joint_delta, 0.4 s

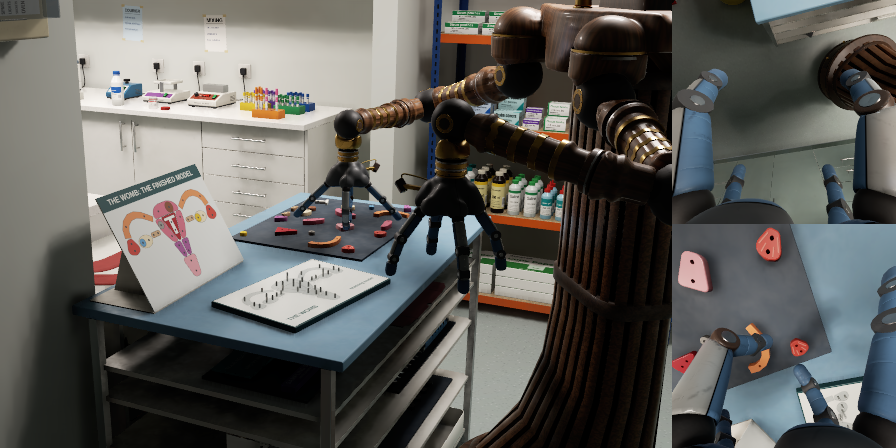R joints 79 73 -100 124 70 -91 -29, 520 -380 90, 0 0 -100, 26 97 0, 50, tips 0 -36 179, 146 0 158, 0 35 178, -146 0 158. L joints 86 77 -83 130 84 -103 132, 480 431 234, 0 0 -100, -2 -100 0, 195, tips 0 110 179, 110 0 179, 0 -110 179, -110 0 179. Torso joints 402. Base. Camera 964 1904 774, -17 -94 -29, -98 17 1

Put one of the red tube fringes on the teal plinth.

R465469486499466493585499t500500499i501500499m500500500r499500499 L501500500501500500500500 B500500500
